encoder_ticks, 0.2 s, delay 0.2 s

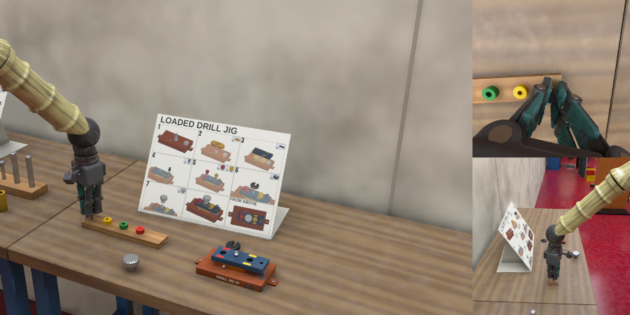R joints 143 -10 -19 108 30 -41 5, 709 -316 56, 1 0 -100, 62 78 0, 11. Torso joints 550. Base. Camera -684 -875 875, 91 10 -41, 11 -99 2
3670,1933,1827,3280,2392,1577,2106,11,550,0,0,2048

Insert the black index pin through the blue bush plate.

3715,1925,1802,3273,2375,1519,2132,0,550,0,0,2048
